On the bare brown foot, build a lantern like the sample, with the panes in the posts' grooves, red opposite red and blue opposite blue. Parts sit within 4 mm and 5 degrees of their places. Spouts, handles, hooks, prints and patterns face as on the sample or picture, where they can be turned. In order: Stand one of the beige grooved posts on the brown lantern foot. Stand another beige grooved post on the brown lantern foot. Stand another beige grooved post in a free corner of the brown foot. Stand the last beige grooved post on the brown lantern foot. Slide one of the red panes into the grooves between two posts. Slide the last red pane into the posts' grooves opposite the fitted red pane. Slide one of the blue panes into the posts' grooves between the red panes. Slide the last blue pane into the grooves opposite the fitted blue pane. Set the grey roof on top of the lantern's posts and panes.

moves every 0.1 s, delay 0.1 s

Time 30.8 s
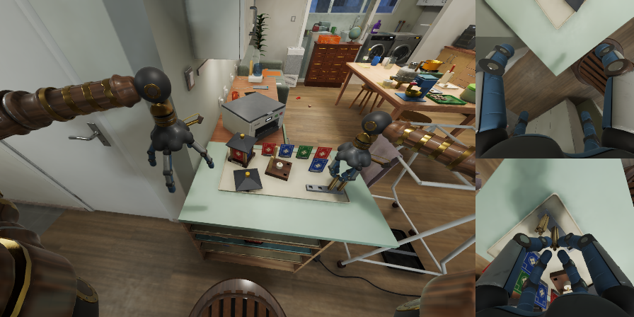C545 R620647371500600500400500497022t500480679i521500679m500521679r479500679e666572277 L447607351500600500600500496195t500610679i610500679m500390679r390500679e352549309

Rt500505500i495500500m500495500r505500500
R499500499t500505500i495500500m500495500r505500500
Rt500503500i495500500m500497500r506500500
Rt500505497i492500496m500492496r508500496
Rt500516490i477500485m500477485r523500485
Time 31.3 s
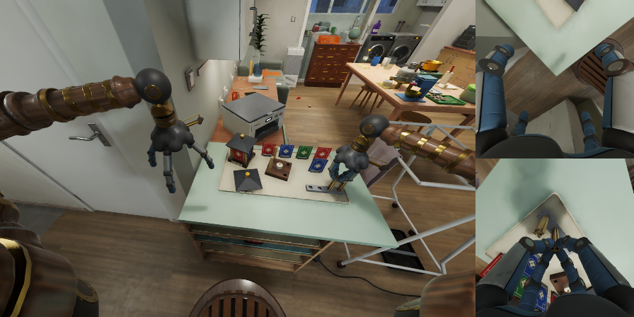C545 R621649371500600500400500497013t500485680i516500680m500517680r484500680e666573277 L447608351500600500600500496195t500610679i610500679m500390679r390500679e352549309

Rt500525482i465500472m500464472r536500471
R500498499t500527480i462500469m500462469r539500468
R500494499t500526481m500462470r538500469
R499488499i463499471m500463471r537500470
R499479499500501500500
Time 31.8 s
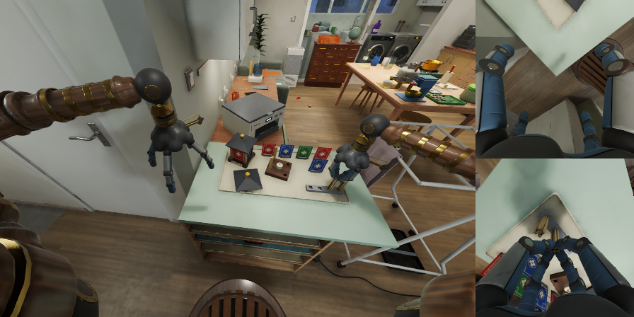C545 R621648371500600500400500497009t500487678i514501678m500515678r486500678e666573277 L447608351500600500600500496195t500610679i610500679m500390679r390500679e352549309

R497474501500502500500
R489478509500503500500e495487515
R479486518500505500500
R470491526500507500500
R465494532500509500500
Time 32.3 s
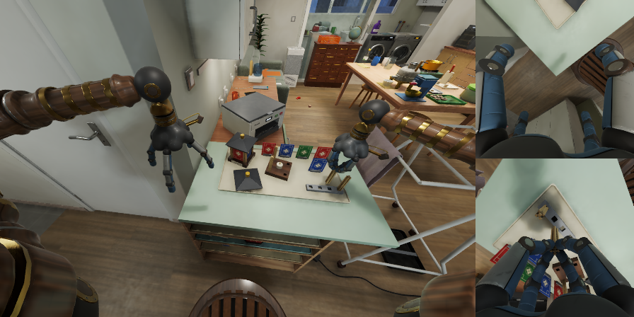C545 R614637377500600500400500504009t500487678i514500678m500515678r486500678e664567282 L447607351500600500600500496195t500610679i610500679m500390679r390500679e352548310

R462495534500510500500e475497546
R462495533500510500500e474496543
R463495533501510500500e471498543
R463495533501510500500e470499540
R463495533501510500500e468501539
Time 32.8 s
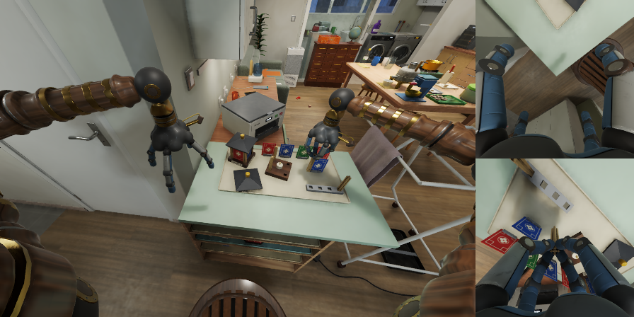C545 R594635396500600499403500523009t500487678i514500678m500515678r486500678e651565305 L447607351500600500600500496195t500610679i610500679m500390679r390500679e352548309

R463496533501510500500e466499537
R467499530501509500500
R472501525501507500500
R482505515501505500500
R492511506
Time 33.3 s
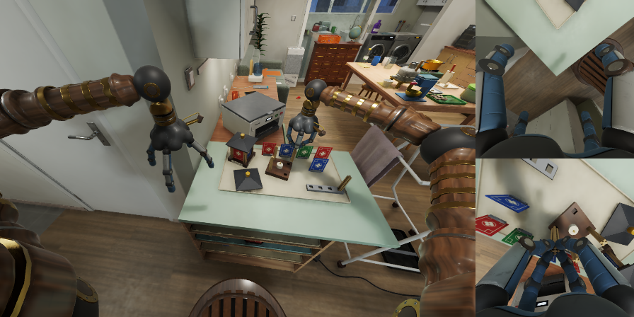C545 R576635412500600499408500539009t500487678i514500678m500515678r486500678e634565323 L447607351500600500600500496195t500610679i610500679m500390679r390500679e353548309

R499511501501501500500
R500509499
R500505499
hold
hold
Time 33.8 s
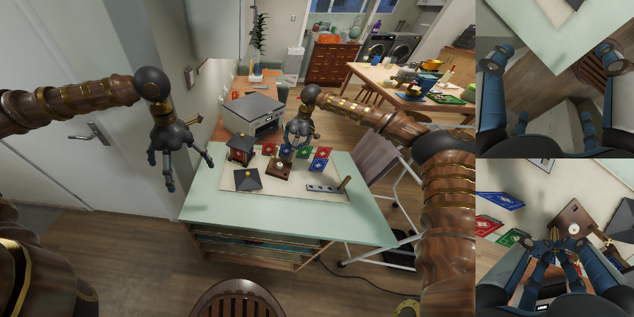C545 R575639413500600500408500540009t500487678i514500678m500515678r486500678e631568325 L447607351500600500600500496195t500610679i610500679m500390679r390500679e352548309

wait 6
R501499498
hold
hold
hold
R500503499
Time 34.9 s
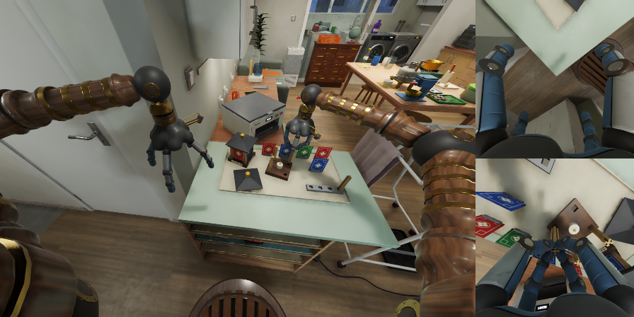C545 R575639413500600500408500540009t500487678i514500678m500515678r486500678e632568325 L447607351500600500600500496195t500610679i610500679m500390679r390500679e352548309

R500506498
R500506498500499500500
R501505499e498501501
R501505499
R500503499
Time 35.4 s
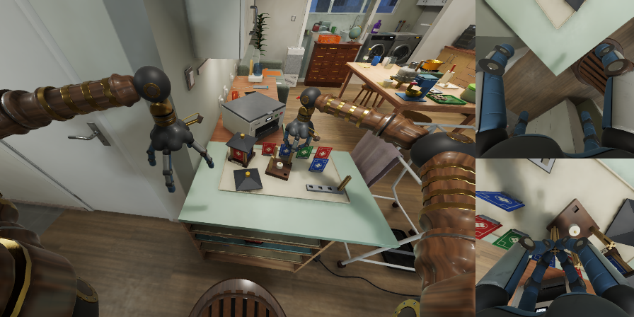C545 R575643413500600500408500539009t500487678i514500678m500515678r486500678e632569325 L447607351500600500600500496195t500610679i610500679m500390679r390500679e352548309

R499502499
hold
Rt500525482i463499470r537499470
hold
R501502499
R501505499
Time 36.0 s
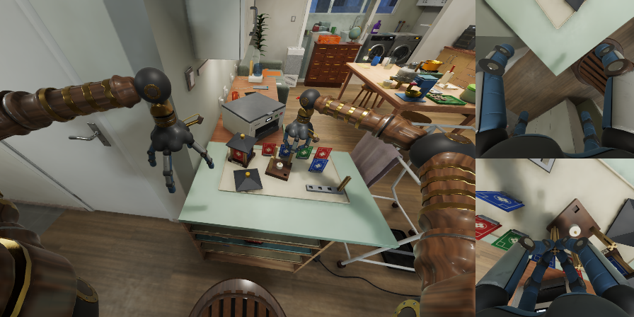C545 R575644413500600500408500539009t500486678i514500678m500515678r486500678e632570325 L447608351500600500600500496195t500610679i610500679m500390679r390500679e352549309

R500509498
R500513498501500501500
R501516498
R501518498
R501517499
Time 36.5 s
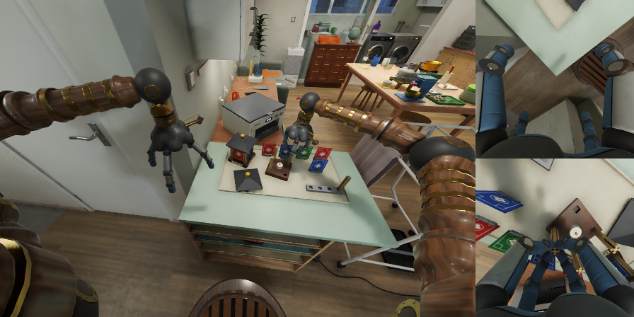C545 R575647413499600501408499539008t500486678i514500678m500514678r486500678e633572325 L447608351500600500600500496195t500610679i610500679m500390679r390500679e353549310

R501513499
R501512498
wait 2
R501507498t500514492i480500488m500480488r521500488
R501503498t500500501i499500500m500499500r501500500
R501502498t500499500i501500500m500501500r499500500
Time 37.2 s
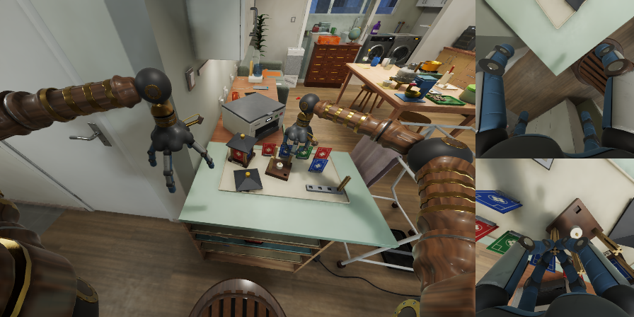C545 R575648414499600501408499539009t500486677i514500677m500515678r486500678e632573325 L447608351500600500600500496195t500610679i610500679m500390679r390500679e353549310

Rt500499499i501500499r499500499
Rt500498499i501500499m500501499r499500499
Rt500498499i502500499m500502499r498500499
Rt500492500i508500500m500507500r492500500
Rt500492501i509500501m500509501r491500501
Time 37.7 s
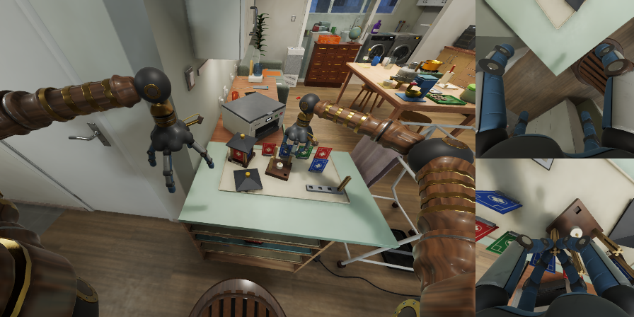C545 R575648413499600501408499539015t500483677i517500677m500518678r483500678e632573324 L447608351500600500600500496195t500610679i610500679m500390679r390500679e352549309

R500499499i506500501m500506501r494500501
Rt500498501i503500501
hold
hold
hold
R500494499e497495503
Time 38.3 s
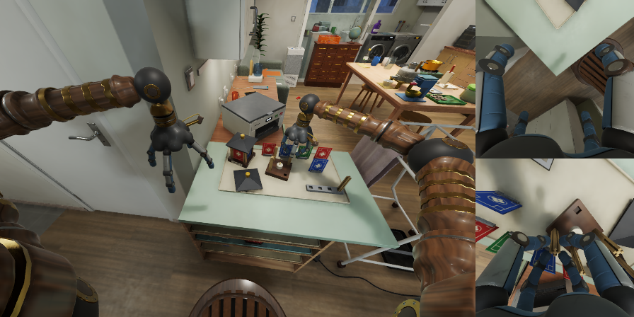C545 R575649413499600501408499539030t500475679i525500678m500525678r475500678e632574324 L447608351500600500600500496195t500610679i610500679m500390679r390500679e352549309

R500488499
R501480499
R503476496500499500500t500502500i499500500m500498500r502500500
R512479489500496500500t500503499i497500499m500497499r503500499
R523486481500494500500t500509496i488500494m500487494r513500494e518492485
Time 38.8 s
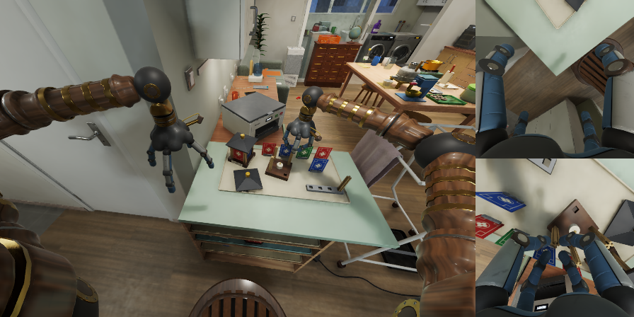C545 R576640412499600501408499538028t500476679i524500678m500524678r476500678e633569323 L447607351500600500600500496195t500610679i610500679m500390679r390500679e352548309

R533491474500492500500t500499500i500499500m501500500r499500500e525494476
R538493470499491500500t500504498i494500497m500493497r507500497e527499472
R539494469499491500500t500497503i505500504m500505504r495500504e527500469
R539494469500490500500t500501500i499500500m500499500r501500500e525498469
R539494469499490500500t500506497i491500496m500491496r509500496e524498467
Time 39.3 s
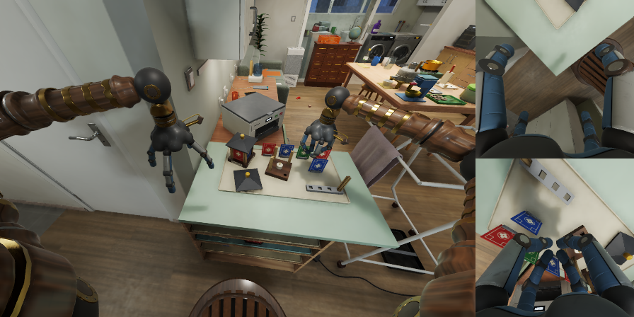C545 R593636399500600501403499524018t500481677i519500676m500518676r482500676e648566309 L447608351500600500600500496195t500610679i610500679m500390679r390500679e352549309

R539493469499490500500t500498501i502500502m500503502r497500502e523498465
R540493469500490500500i505500503m500505503r495500503e521499465
R540495468499490500500e519498464
R539496468499491499500m500503501
R537495470499491499500
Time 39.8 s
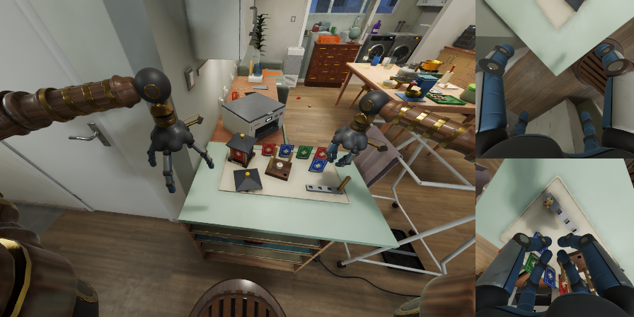C545 R618632380499600501400499503024t500478679i522500678m500521679r479500679e662563287 L447607351500600500600500496195t500610679i610500679m500390679r390500679e352548309

R532496474499492500500
R526501478500494500500e508499477
R516504486500496500500e505500486 Le500501502
R507506493
hold
